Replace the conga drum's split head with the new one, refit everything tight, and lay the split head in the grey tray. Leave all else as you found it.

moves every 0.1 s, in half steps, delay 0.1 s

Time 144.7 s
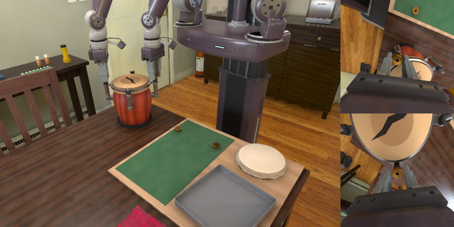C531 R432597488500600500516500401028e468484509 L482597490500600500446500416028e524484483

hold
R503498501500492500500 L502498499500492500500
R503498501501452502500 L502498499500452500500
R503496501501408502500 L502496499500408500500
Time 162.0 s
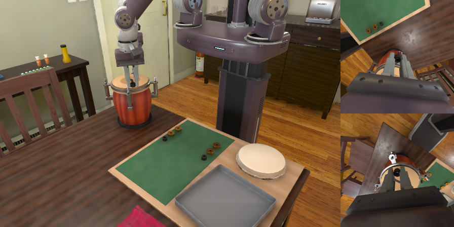C531 R459590509499600501600501498019e485468522 L465590455499600500403499477019e519489462

R548500382497526499500 L611508400499418498500
R546500378497526499500 L611514406499418498500
R547498376497526497500 L612522412499418498500
R547504369497526497500 L610530418498416496500
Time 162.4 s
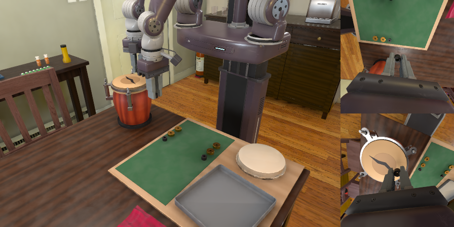C531 R469589482499600502598501478019e491470509 L489592432499600501436500423019e530482451

R548516367497526497500 L607540421498416496500
R545540375497526499500 L600554429499418498500
R541572387496526500500 L590566438499418498500
R536602409496526500500 L577580448499418498500
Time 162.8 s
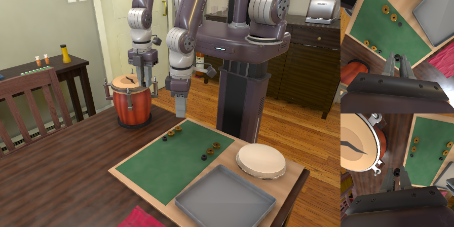C531 R478594456500600502592501460019e495478493 L511601416499600501490501401019e538483438

R531622431497526499500 L562594457497416499500
R525634449497526499500 L546608471497418499500
R521638464496526500500 L528616483497422499500
R519630474496524500500 L513612494497430499500
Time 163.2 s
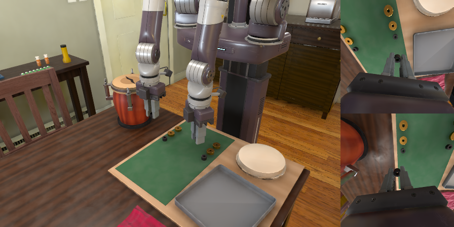C531 R483620442500600502583501444019e496499477 L522622407500600501547501412019e539497426

R519612483496520500500 L500596504497442499500
R515586489498512501500 L493574510498460501500
R508560499498506501500 L495554509
R503538501 L499536507
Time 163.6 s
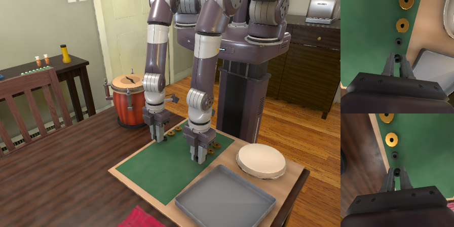C531 R487641438500600501576501435019e497521470 L522640407500600500575500434019e535515421

R501524502 L500522504500500500500
R501514502 L501512502
hold
L501506502
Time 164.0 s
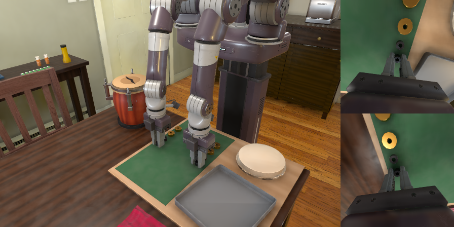C531 R487645438500600500575500434019e497526470 L522644408500600500576500435019e534520421

hold
hold
R499502503500500500520 L501506502500500500520
hold
hold
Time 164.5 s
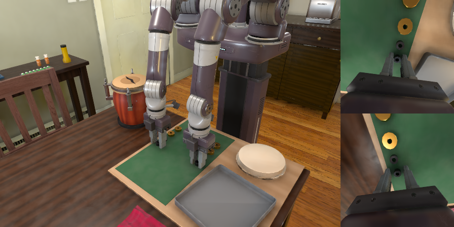C531 R487646439500600500575500434039e497527470 L522645408500600500576500435037e534520421

hold
R501494502 L500496500
R501488502 L500490500
R501480502 L501480502
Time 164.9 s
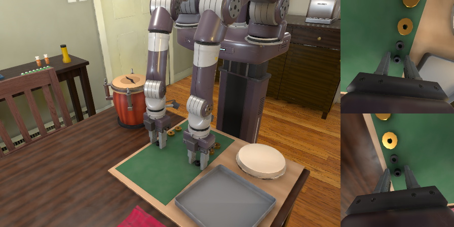C531 R487646439500600500575500434039e497527470 L522645408500600500576500435039e534520421

R502472504 L500472504
R496454506500498500500 L503456501500510500500
R491428513500492500500 L507434497500524500500
R484402518500486500500 L505412496500542500500
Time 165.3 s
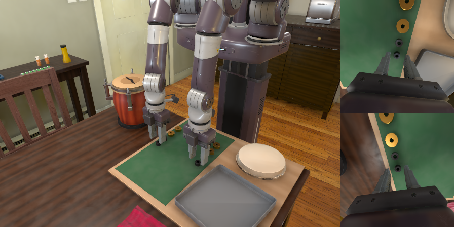C531 R486638439500600500576500435039e497521470 L522637407500600500572500431039e535515421

R483382525500482500500 L497394503500556500500
R480374533502478499500 L484388514500566500500
R479372540502476499500 L471392524500572500500
R474378555502476499500 L456402535502574499500
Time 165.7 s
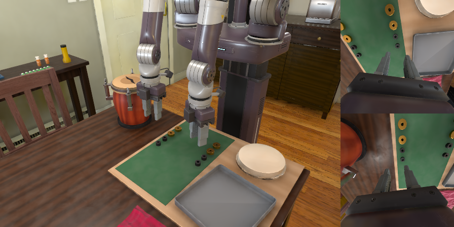C531 R483614444500600500585500447039e496500477 L521616408499600500539500408039e539497426

R472386570503478501500 L441412544502574499500
R468404589503478501500 L428426554500574500500
R463430609502476499500 L417438559500574500500
R460460621502476499500 L409448567502574499500
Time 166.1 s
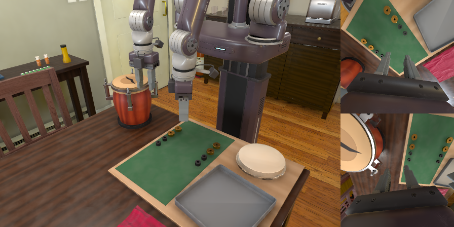C531 R477592459500600499592500461039e496479492 L508599418499600500487500401039e538484438

R458482626503478501500 L403458572502574499500
R459496624503478501500 L401468577500574500500
R460500621503476501500 L399476583501574502500
R461500618503476501500 L397482588503574501500
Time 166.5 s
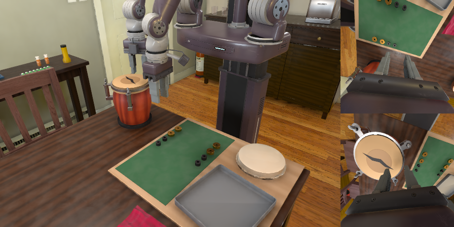C531 R468589484501600499597499477039e491470508 L488591432500600499439500421039e531481449

R461498614503478503500 L399488592503574501500
R461500608503478503500 L403494592501574502500
R461502599503476501500 L410498588502574504500
R469506577503478501500 L428502578501566502500
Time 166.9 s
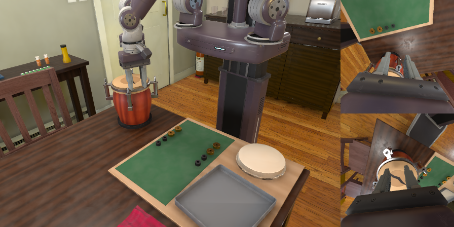C531 R461589504500600499600500491039e486468520 L470589448501600500410500456039e522487459

R478512545503484501500 L449506562501554502500
R489514520503490501500 L472506541501536502500
L490502518
R503500501501498502500 L500500504503504501500
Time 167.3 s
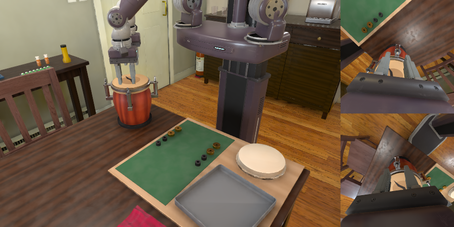C531 R456592515501600500600499504039e482470526 L458590462501600499400501495039e515494467

hold
hold
hold
hold
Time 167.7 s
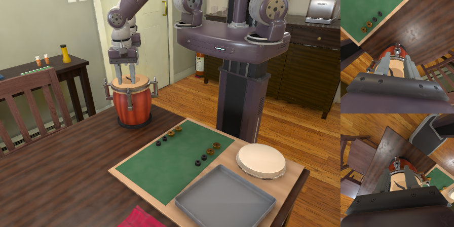C531 R456592515500600500600500504039e482470526 L458590462500600500400500496039e515494467

R500514500 L502514499
R500530500 L502530499
R500544500 L502546499
R502550499 L502552499498500501500
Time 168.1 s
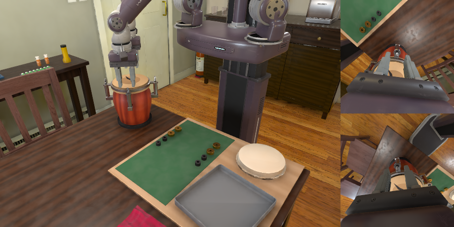C531 R456596515500600500600500504039e479472525 L458594462500600500400500496039e514496467

R503544501 L502544499
R503528501 L504528500
R504512500 L504512500
hold
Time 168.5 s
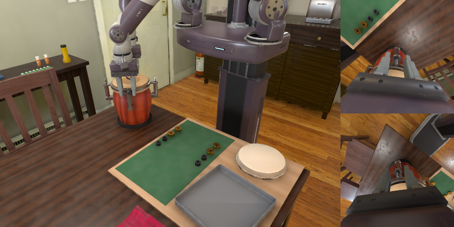C531 R455604515500600500600500504039e473479522 L458602462500600500400500496039e512502467

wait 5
R502498499
hold
hold
hold
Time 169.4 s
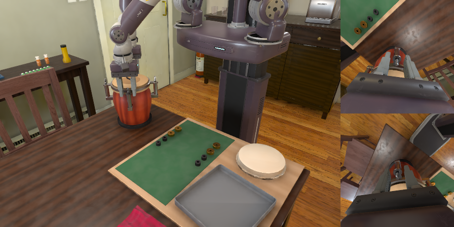C531 R456604515500600500600500504039e473479522 L458603462500600500400500496039e512503467

R503498501500500500462 L503498501500500500462
hold
hold
hold
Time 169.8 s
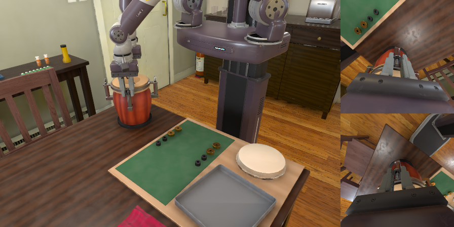C531 R456604515500600500600500504023e473479522 L458603462500600500400500496023e512503467

R502490499 L502492499
R502478499 L502480499
R502462499 L502462499501500502500
R503446501 L503446501
R509444485500498500500 L511444486501498502500
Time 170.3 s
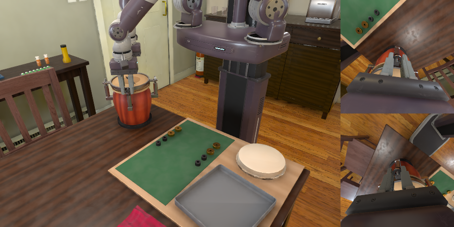C531 R456602515500600500600500504023e475476523 L458601462500600500400500496023e513500467

R515450456500494500500 L527450457500494500500
R521466425502488499500 L542466428502488499500
R525484403500482500500 L553482408502484499500
R524494393500480500500 L558494399501480497500
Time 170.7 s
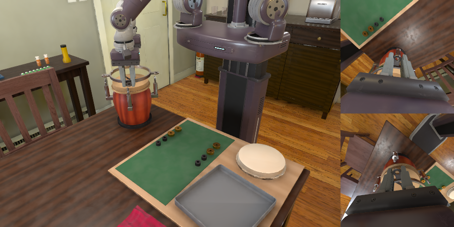C531 R458591507500600501600500508023e483470521 L462590454499600500400499491023e518491462

R527498389498480501500 L562498398499480498500
R527498389496478502500 L562498400499478498500
R527498389496478502500 L563498401499478498500
R526498387496478502500 L561498402498478496500
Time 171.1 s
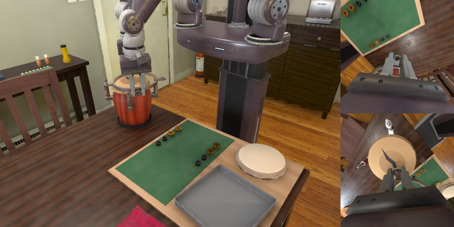C531 R462591485501600502598499522023e487472508 L474589433498600500403498478023e524487451

R528498387496478502500 L561500402500480496500
R526504387496480502500 L560506403501480497500
R526512387496480502500 L559516406501478497500
R523528391496480500500 L557530413499478498500
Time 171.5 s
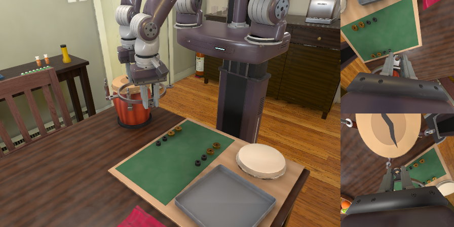C531 R466591465500600502594499535023e490478496 L485590415499600500406499466023e531486439

R522544398496480500500 L554548419499478498500
R518564409496480500500 L548566432502480499500
R512578420494480501500 L543582445502480499500
R507590433495480502500 L537592461500478500500
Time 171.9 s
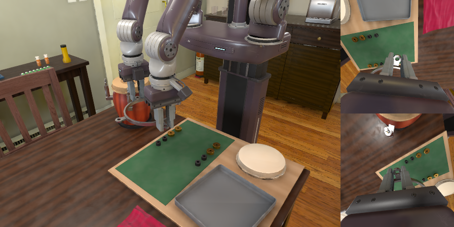C531 R471601441501600503587498550023e491492482 L497599395499600500413500451023e534493428

R502598446495480502500 L532600474499478498500
R499604459495480502500 L527606488499480498500
R494608468494480501500 L522610499502480499500
R491602475495484502500 L518604505502482499500
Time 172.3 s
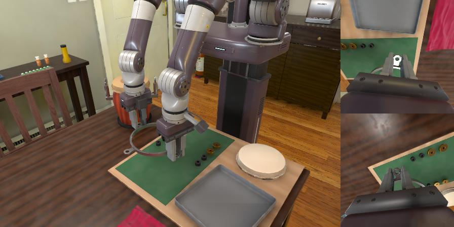C531 R472621429501600502578498562023e491513472 L504620387500600500422499438023e534508419

R493592484495488502500 L513592509502484499500
R494572492496492502500 L508574512500490500500
R497554497 L503556512
R497534499 L500536509
